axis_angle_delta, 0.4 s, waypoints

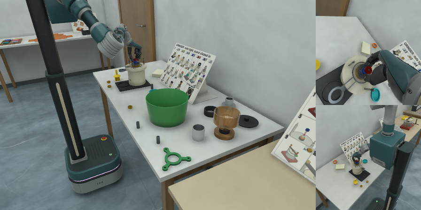R 411 -47 927, -2 -2 -100, 93 37 -2, 27, tips 13 26 124, 24 67 125, 6 69 126, -10 42 56, -22 41 51. Base. Camera -42 -1395 1333, 36 80 -48, 90 -43 -4

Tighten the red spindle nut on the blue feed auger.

position: 0.1 -0.3 0.0; rotation: 0.03 0.01 1.00 42.0; gripper: 2.8; thumb: 0.2 0.1 0.0; index: 0.0 -0.1 0.1; middle: 0.0 -0.2 0.0; ring: 0.0 -0.1 0.7; little: 0.1 -0.3 0.6
base: 0.0 0.0 0.0
